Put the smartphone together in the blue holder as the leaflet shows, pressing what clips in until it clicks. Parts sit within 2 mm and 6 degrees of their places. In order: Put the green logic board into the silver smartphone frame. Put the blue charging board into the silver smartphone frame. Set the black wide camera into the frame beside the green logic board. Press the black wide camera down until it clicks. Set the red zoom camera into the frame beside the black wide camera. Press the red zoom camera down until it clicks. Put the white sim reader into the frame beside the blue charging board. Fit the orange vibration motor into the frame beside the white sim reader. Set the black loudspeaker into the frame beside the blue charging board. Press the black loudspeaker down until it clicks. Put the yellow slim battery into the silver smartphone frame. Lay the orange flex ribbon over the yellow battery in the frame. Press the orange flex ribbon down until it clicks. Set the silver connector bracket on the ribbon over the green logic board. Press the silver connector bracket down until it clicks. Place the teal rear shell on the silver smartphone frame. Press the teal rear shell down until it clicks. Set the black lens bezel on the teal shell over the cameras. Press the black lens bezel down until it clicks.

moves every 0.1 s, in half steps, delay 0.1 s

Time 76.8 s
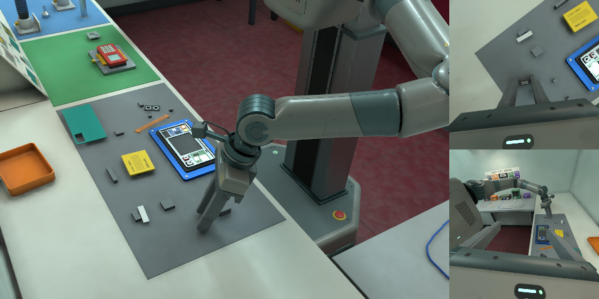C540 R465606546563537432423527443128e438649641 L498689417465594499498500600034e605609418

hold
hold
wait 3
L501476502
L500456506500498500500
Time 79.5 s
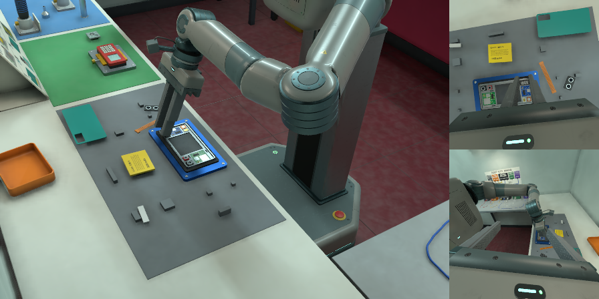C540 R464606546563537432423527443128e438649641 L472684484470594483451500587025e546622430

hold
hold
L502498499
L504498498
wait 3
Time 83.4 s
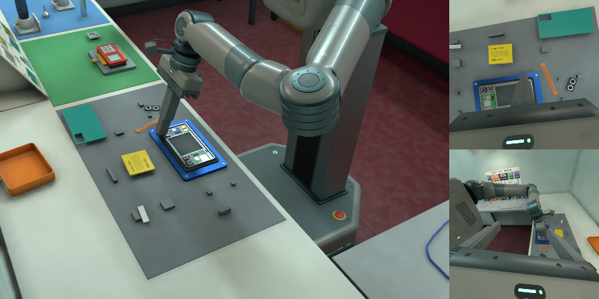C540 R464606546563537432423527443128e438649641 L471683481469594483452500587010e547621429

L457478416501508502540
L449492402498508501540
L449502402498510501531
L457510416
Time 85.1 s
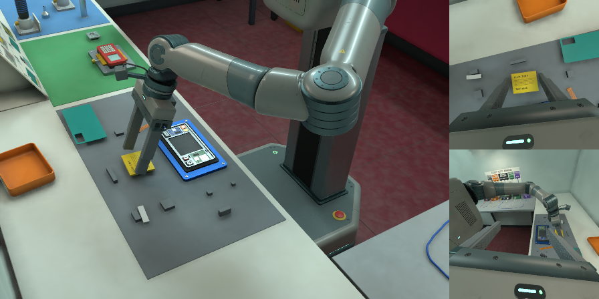C540 R464606546563537432423527443128e438649641 L459686459468593485458500591081e554619426

hold
L503500501
L503498501500500500489
L503498501
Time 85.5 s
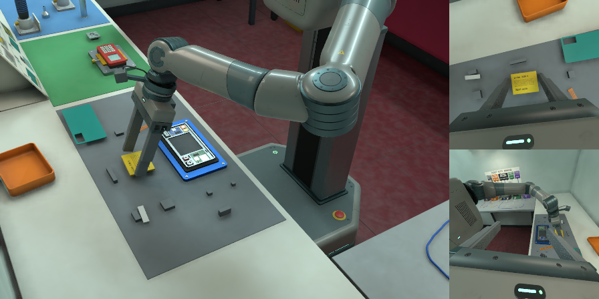C540 R464606546563537432423527443128e438649641 L458687459468593485458500591079e554619426

hold
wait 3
L503484501
L505472502
L523462514500498500500
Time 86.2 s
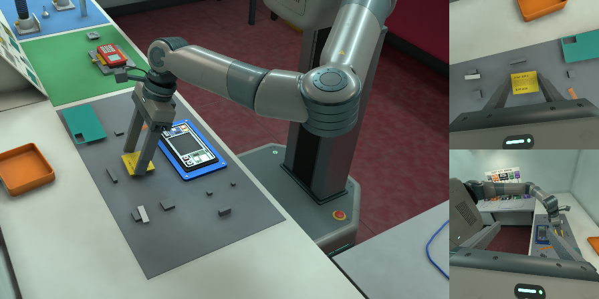C540 R464606546563537432423527443128e438649641 L459686458468594485458500591072e554619425

L544462530500496500500e515480490
L569470548500494500500
L589480559500492500500
L600492565500490500500
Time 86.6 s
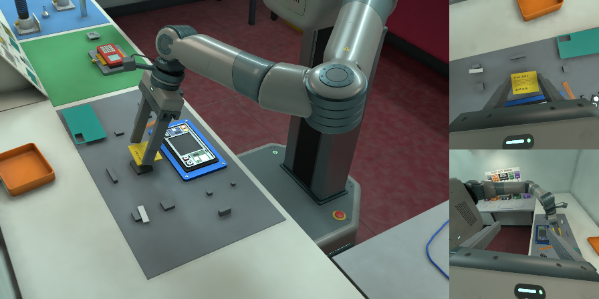C540 R464606546563537432423527443128e438649641 L466680463468593484456500590072e557616424

L600502565500490500500
L585510556500492500500
L567516544e511516500
L543518526e507514501
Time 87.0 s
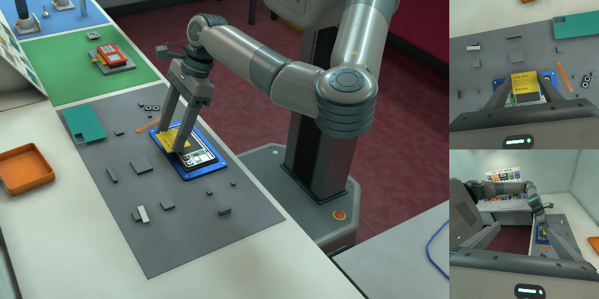C540 R465606546563537432423527443128e438649641 L481681473468593482451500587072e560619423

L523516514502498499500e504506500
Le499504503
hold
hold
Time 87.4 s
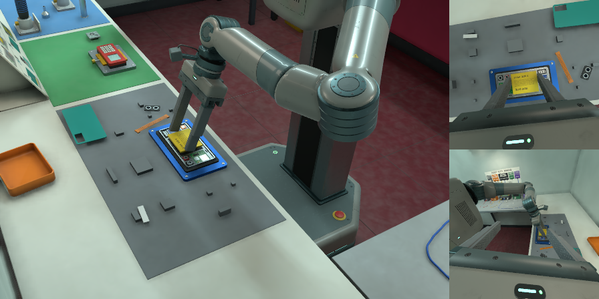C540 R464606546563537432423527443128e438649641 L485683475469593483450500587072e561620423

hold
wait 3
L501502502
L501508502
L501512502
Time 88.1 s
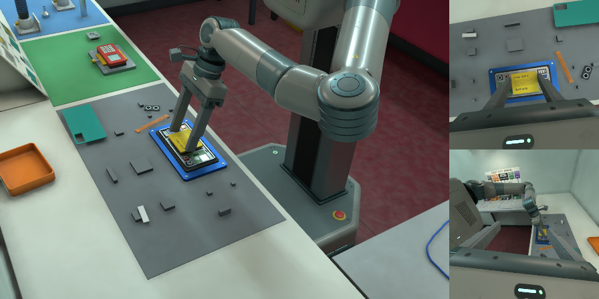C540 R464606546563537432423527443128e438649641 L485684476469593483450499587072e561620423

L503512501
L502508499
L502504499
hold
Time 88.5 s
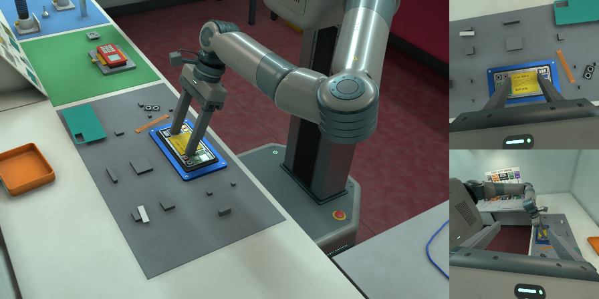C540 R464606546563537432423527443128e438649641 L485686476469593483451499587072e561621423

hold
L501500502498500501506
hold
L503500501500500500500
hold
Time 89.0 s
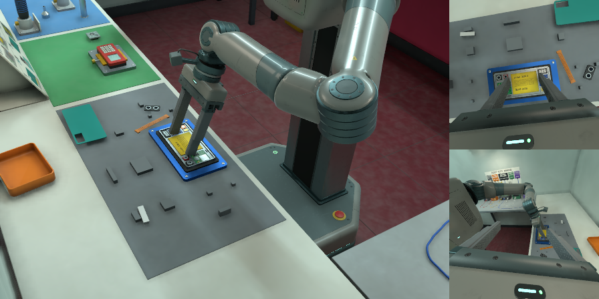C540 R464606546563537432423527443128e438649641 L485686476469593482451500587078e561622424

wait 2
L503488501
L499478503500498500500
L482468520500494500500
L465466540500488500460
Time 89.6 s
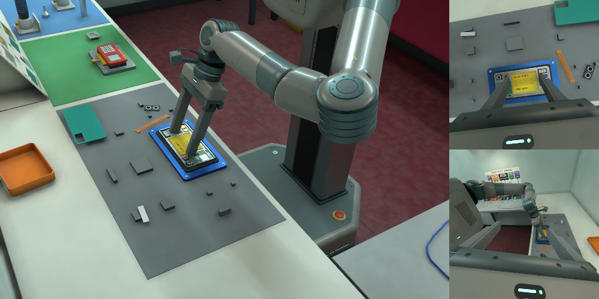C540 R464606546563537432423527443128e438649641 L484684476469593482450500587078e560621424

L443472562501480497460
L428480579501474497460e366506563
L419492587501472497472
L419500589499472498500
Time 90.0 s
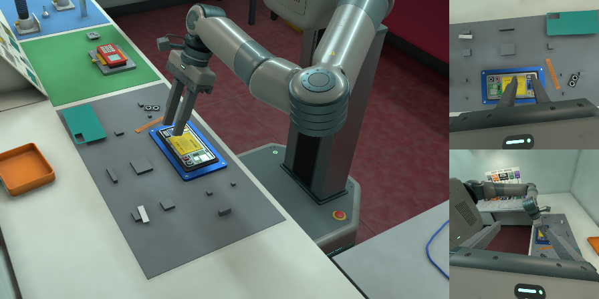C540 R464606546563537432423527443128e438648641 L475680485472594480441500581021e540621432

L432512577500476500500
L449518560500480500500
L469520536
L487514516
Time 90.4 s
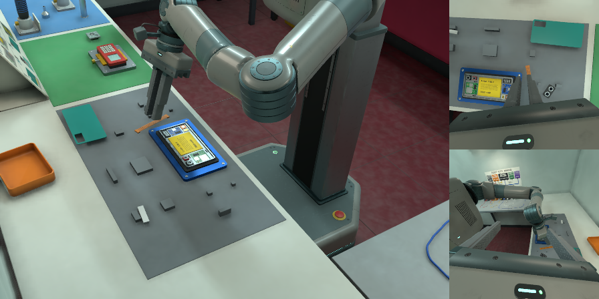C540 R464606546563537432423527443128e438648641 L464682497476594476430501572017e526625443

L496508506
hold
hold
hold
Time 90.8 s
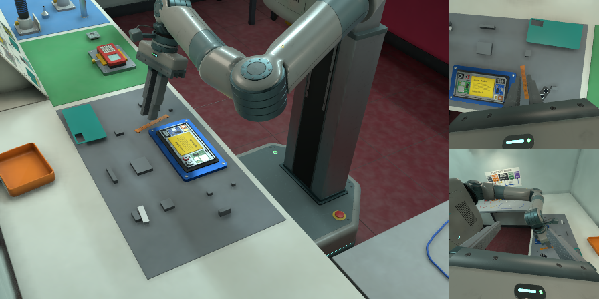C540 R464606546563537432423527443128e438649641 L463684499476594476429500571017e525626444

L503516501
L504530498
L504532498
L502522499
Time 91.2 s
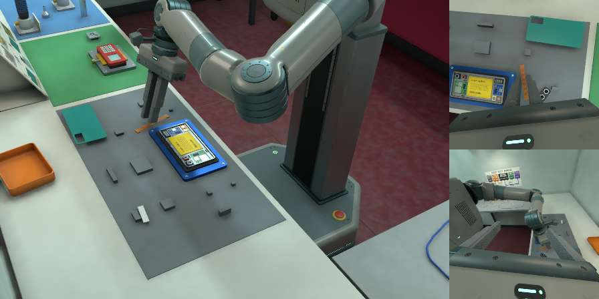C540 R464606546563537432423527443128e438649641 L463688499476594476430501571017e526628445

hold
hold
hold
L502498499500500500493
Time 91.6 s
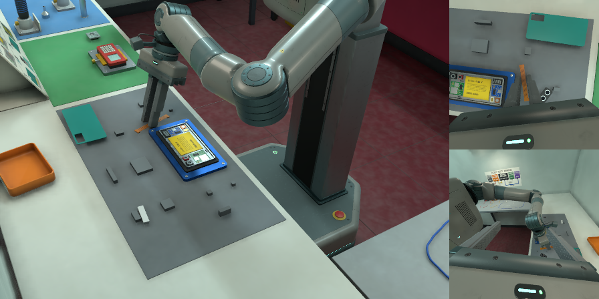C540 R464606546563537432423527443128e438649641 L463689499476594476430500571017e526629445

hold
hold
hold
L503476501
L504456498501502502500
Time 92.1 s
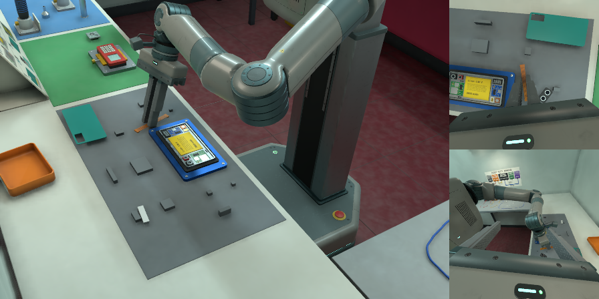C540 R464606546563537432423527443128e438649641 L463689499476594476430501571011e526629445

L509450494501516502500
L514460488500534500500e527462465
L522474480500550500500
L525482477500560500500
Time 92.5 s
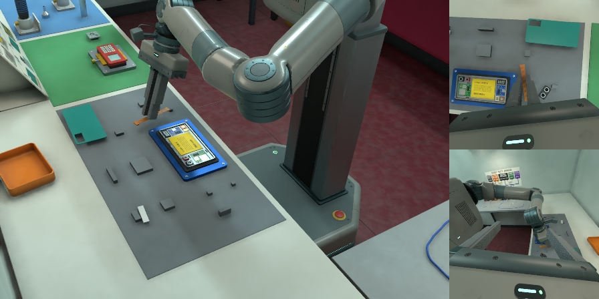C540 R464606546563537432423527443128e438649641 L464682498473594479438500578011e529623440

L529488475500566500500
L529490475500568500500
L531492476500570500500
L531494476502570499500
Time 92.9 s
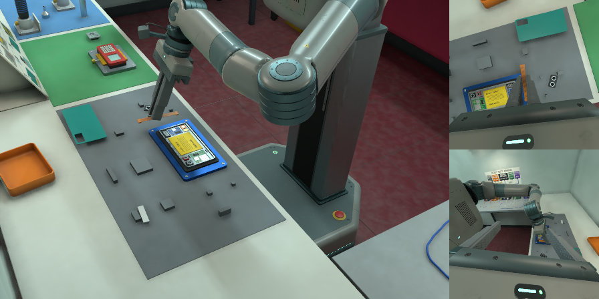C540 R464606546563537432423527443128e438649641 L468680494468594489470500595011e541619431

L531496476502570499500
L531496476502570499500e577476462
L531498476500570500500e573474466
L533498476500570500500
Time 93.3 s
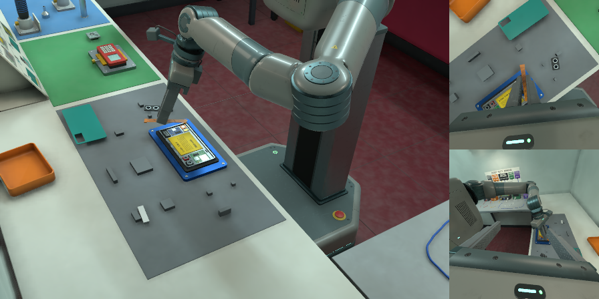C540 R464606546563537432423527443128e438649641 L473680490467594503509500600011e554615425

L533500476500570500500
L533500476501570502500
L535502475501570502500
L535502475500570500500
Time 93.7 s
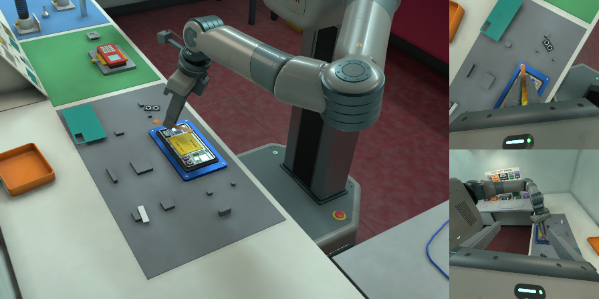C540 R464606546563537432423527443128e438649641 L478680486470594516547500588011e565613421

L536504477500570500500
L536506477500568500500
L532510478500560500500
L526514483500548500500e510498498
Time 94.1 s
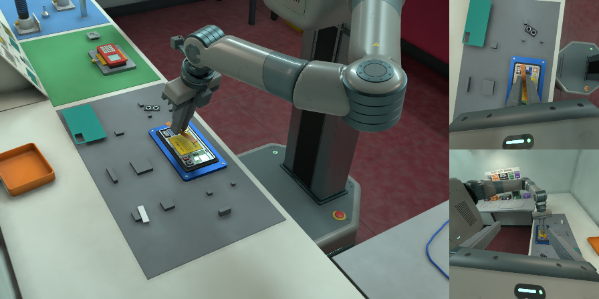C540 R464606546563537432423527443128e438649641 L484681481478594526577500564011e571612419

L517514489500530500500e504496498
L511512495500516500500
hold
L503502501
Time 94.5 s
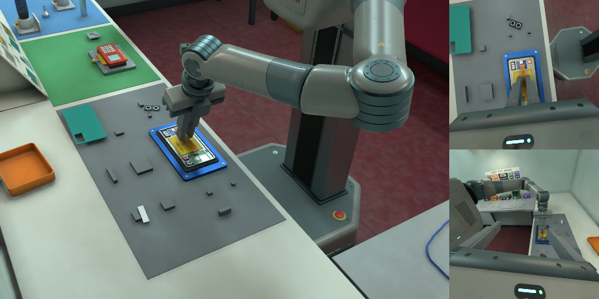C540 R464606546563537432423527443128e438649641 L486684480483594529587500550011e572611419

hold
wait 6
L501502502
L501504502
L501506502
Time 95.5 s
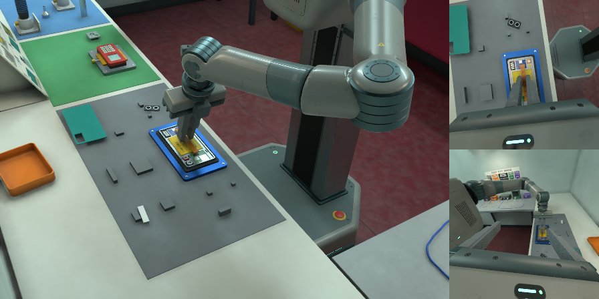C540 R464606546563537432423527443128e438649641 L486684480483594529587500549011e572612419

L503506501
hold
L503500501500500500506
hold
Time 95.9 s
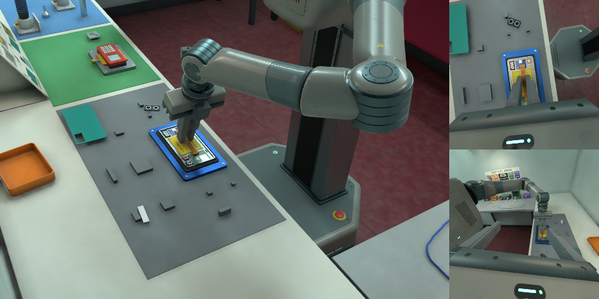C540 R464606546563537432423527443128e438649641 L486685480483594529587500549011e572612419

hold
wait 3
L501496502
L501492502
hold
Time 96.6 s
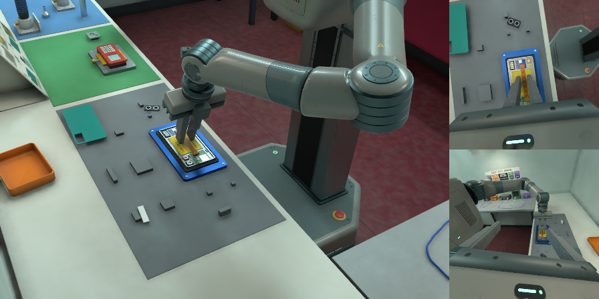C540 R464606546563537432423527443128e438649641 L486685480483594529587500549017e572612419

L501494502500500500483
hold
hold
hold
L501500502
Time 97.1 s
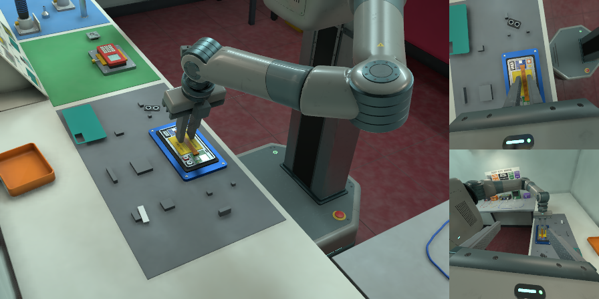C540 R464606546563537432423527443128e438649641 L486684480484594530587500549015e572612419

L501506502
L501514502
L503518501
L503520501
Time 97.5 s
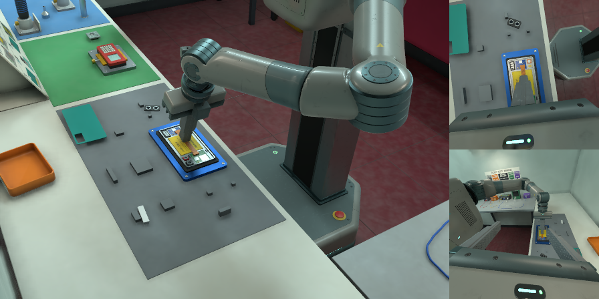C540 R465606546563537432423527443128e438649641 L486685480483594530587500549000e572612419

L503522501
hold
hold
hold
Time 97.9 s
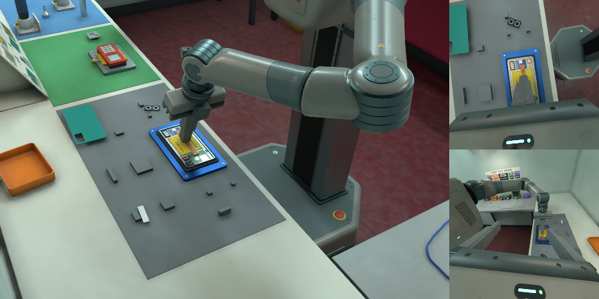C540 R465606546563537432423527443128e438649641 L486685480483594530587500549000e572612419

L503502501
L501484497499498498500
L494472479500484500500
L484460455501468502540
L477462432501450502540
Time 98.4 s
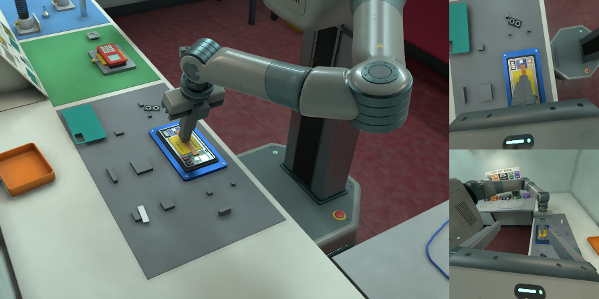C540 R464606546563537432423527443128e438649641 L485683478482594529585500553000e573611419

L470472415501440502539
L466482406501432502500
L465488402501430502500
L466492400501430502500
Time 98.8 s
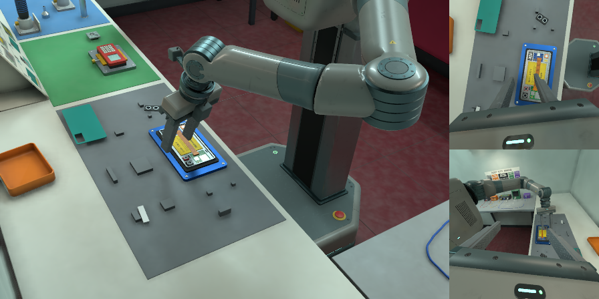C540 R465606546563537432423527443128e438649641 L480679464473594522562500578055e578609418

L468494399499430503500e508494499
L468498399499430503500e502494499
L467498401499430503500e494496500
L468502401499428503500e486498502
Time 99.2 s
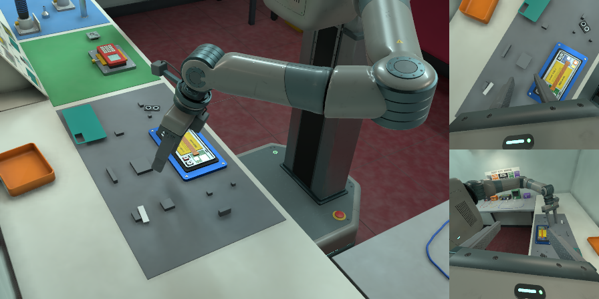C540 R465606546563537432423527443128e438649641 L475679448466593510527500596055e579608418

L468502401499428503500e482506503
L468506401499430503500e474506504
L472510404499432503500
L476518415499440503500
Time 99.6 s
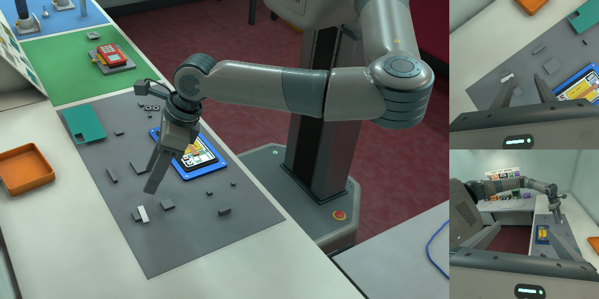C540 R465606546563537432423527443128e438649641 L469679431464593496488499599055e577609418

L481522432496452502500
L488520460498470501500
L494514481498484501500
L500508494
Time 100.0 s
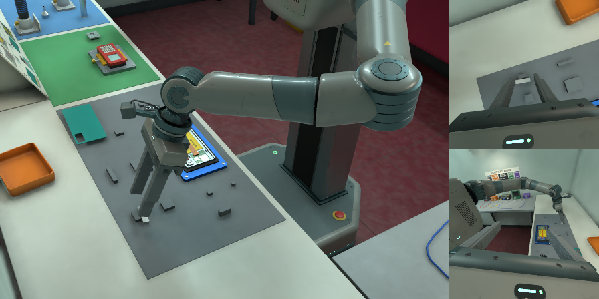C540 R464606546563537432423527443128e438649641 L466683421466593487463500593055e573611419

hold
hold
hold
hold
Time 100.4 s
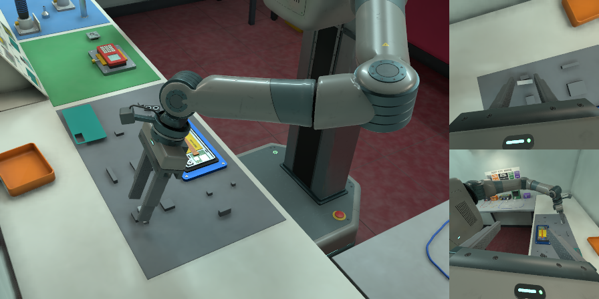C540 R464606546563537432423527443128e438649641 L466684420466593486461500592055e573611419

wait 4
L501512502
L501524502500502500500
L501526502
L501518502
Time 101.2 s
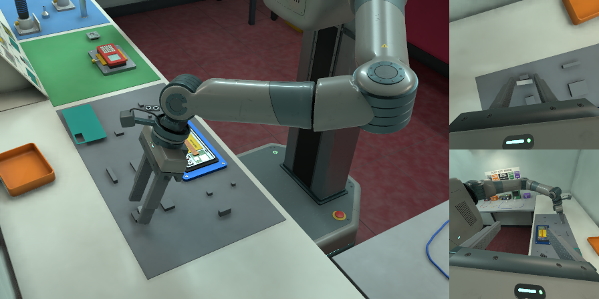C540 R464606546563537432423527443128e438649641 L466687420466593486462500592055e573613419

hold
hold
hold
L501498502500500500489
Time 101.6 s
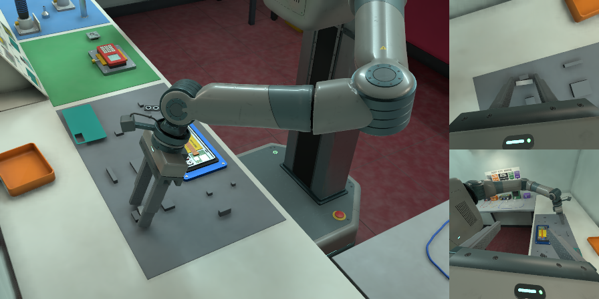C540 R465606546563537432423527443128e438649641 L466688420466593486462500593055e573613419

hold
hold
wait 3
L503478501
L504460505498502501500
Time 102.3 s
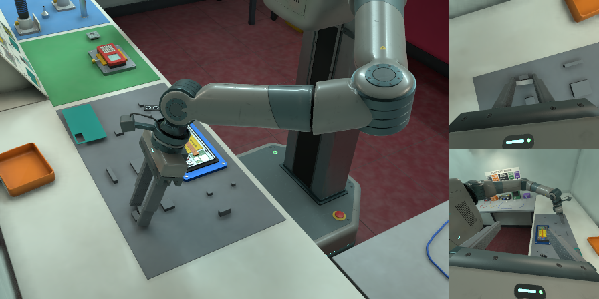C540 R465606546563537432423527443128e438649641 L466688420466593486462500593046e573613419

L510450520498516501500
L521454541500532500500
L532466563500550500500
L541476574500560500500
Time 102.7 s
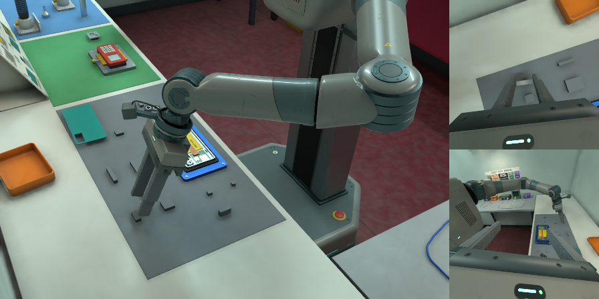C540 R464606546563537432423527443128e438649641 L468681424464593489472500596046e577610418

L544484582500566500500e541488494
L545488585502570499500e533488495
L544492588502570499500
L546496587502570499500
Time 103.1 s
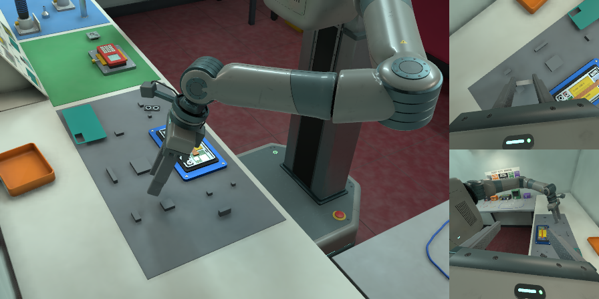C540 R465606546563537432423527443128e438649641 L475679437463593503509501600046e583608417

L546496587502570499500
L547498584502570499500
L550500586500570500500
L550502586500570500500
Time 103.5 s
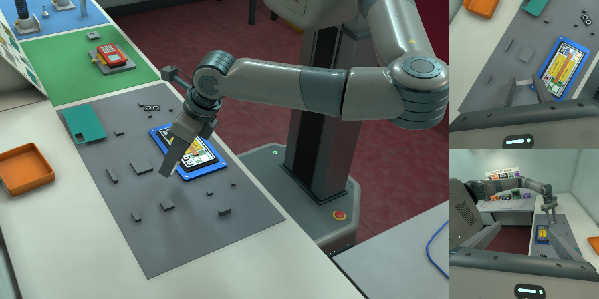C540 R465606546563537432423527443128e438649641 L482679450467593517546500589046e586608417

L550506586500570500500
L548508582502570499500
L544514571502560499500e486506502
L536518557502548499500e486508502
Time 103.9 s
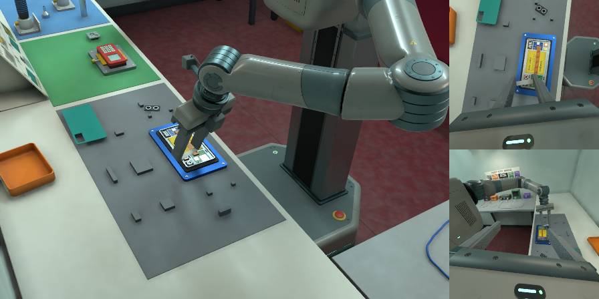C540 R465606546563537432423527443128e438649641 L490680464476593528577501564046e586610417

L524518538500530500500e486504502
L513514521500516500500
hold
hold
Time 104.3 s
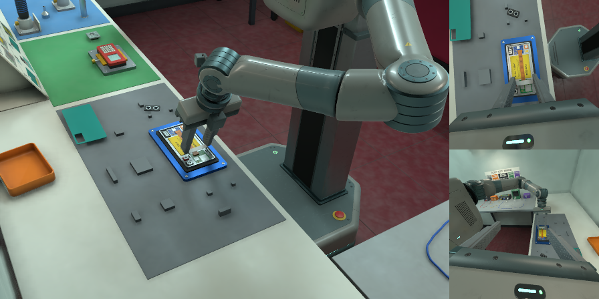C540 R464606546563537432423527443128e438649641 L493683470481593532587500550046e585610417

hold
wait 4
L500502500
L500506500
hold
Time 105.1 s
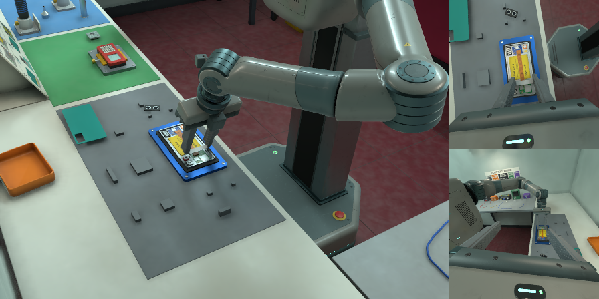C540 R465606546563537432423527443128e438649641 L493683470481593532587500549046e585610417

L501506502
hold
L501500502500500500506
hold
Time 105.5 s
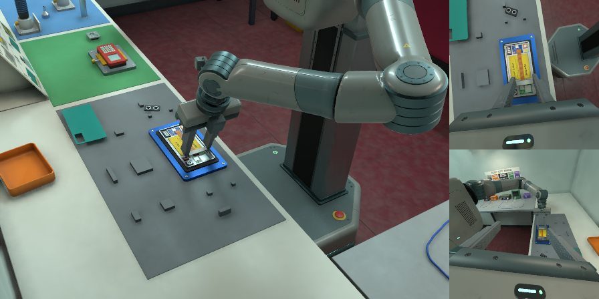C540 R464606546563537432423527443128e438649641 L493685470481593532587500549051e584611417

hold
hold
L503496501
L503494501500500500469
L501494502
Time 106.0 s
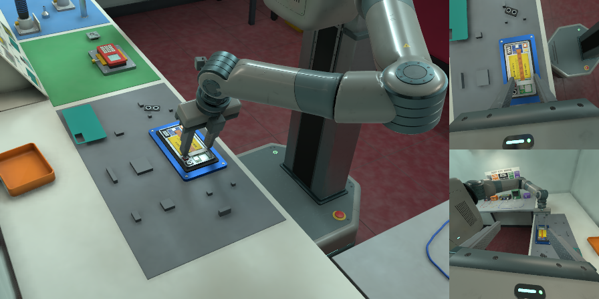C540 R464606546563537432423527443128e438649641 L493684470482593532587500549050e585611417

L499496503
hold
L501500502
L501506502
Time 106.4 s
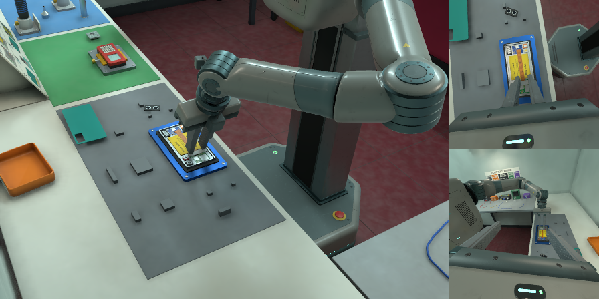C540 R464606546563537432423527443128e438649641 L493684470482593533587500549021e584611417

L502514504
L502518504
L503522503
hold
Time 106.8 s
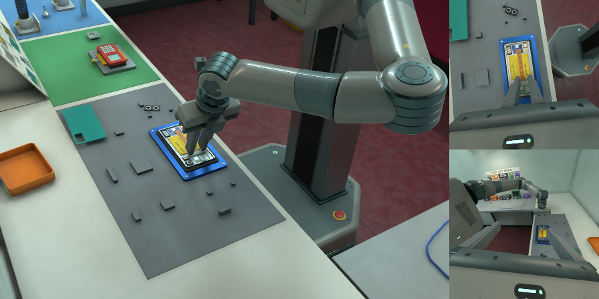C540 R465606546563537432423527443128e438649641 L493685470481593532587501550021e584611417

L503522501
hold
hold
L503504503
L498486505
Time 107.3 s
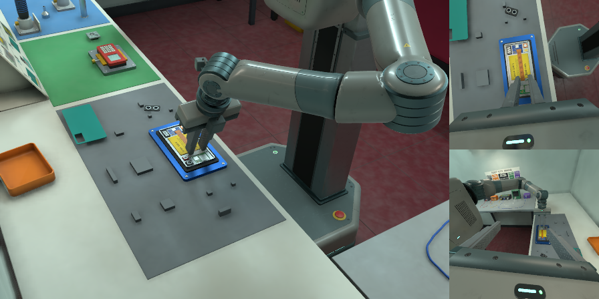C540 R465606546563537432423527443128e438649641 L493685470481593533587500550021e584611417

L477472513
L449460523500502500540
L419460535500502500540
L397468544500502500540
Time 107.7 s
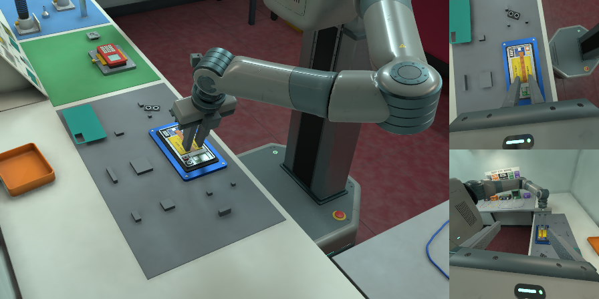C540 R465606546563537432423527443128e438649641 L488681472482593533587500549045e577610418

L382478550501502502521
L378484550501502502500e370502535
L376490550e370500542
L377494552501502502500
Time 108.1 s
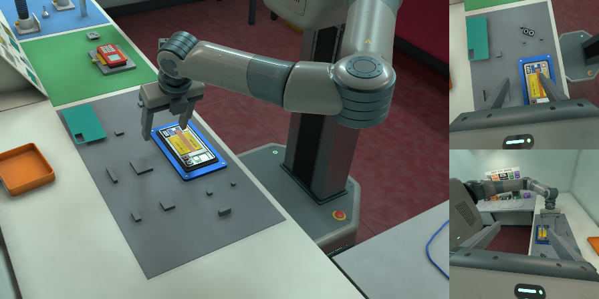C540 R464606546563537432423527443128e438648641 L469678479482593534588499548082e556611423

L377498552
L377498552499502503500
L376500550499502503500
L378504550
